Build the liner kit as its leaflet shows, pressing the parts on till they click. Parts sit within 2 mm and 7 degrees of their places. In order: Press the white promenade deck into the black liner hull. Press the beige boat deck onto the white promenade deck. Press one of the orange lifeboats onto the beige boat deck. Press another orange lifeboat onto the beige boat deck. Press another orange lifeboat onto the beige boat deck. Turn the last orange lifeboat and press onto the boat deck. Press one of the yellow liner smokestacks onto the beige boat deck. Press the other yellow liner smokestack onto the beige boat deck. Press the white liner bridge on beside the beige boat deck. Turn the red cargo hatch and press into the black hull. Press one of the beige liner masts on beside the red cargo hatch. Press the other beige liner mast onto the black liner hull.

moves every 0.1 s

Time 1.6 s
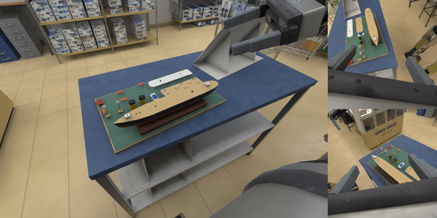C546 R531533335410540515513491599110e601570290 L421547296579552532514535407110e377559219 E473546

hold
B500500497
B502500487
B503500475
B505500462
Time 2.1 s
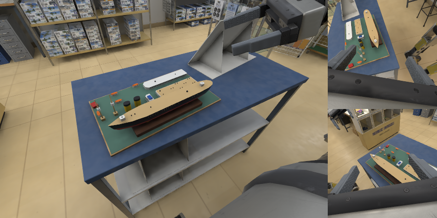C546 R531533335410540515513491599110e601570291 L421547296579552532514535407110e377559217 E473546

R501500500 L501500501 B506500451
B507500442
R501500500 B508499435
B509499429
B509499425
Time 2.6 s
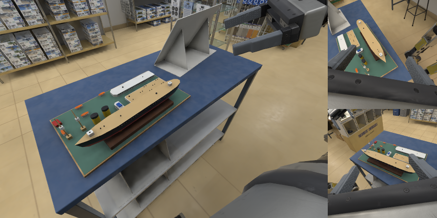C546 R532533335410540515513491599110e600570292 L421547296579552532514535407110e377559215 E473546

B509500424
B509500425
L500500500 B509499428
B509499434
B508500441
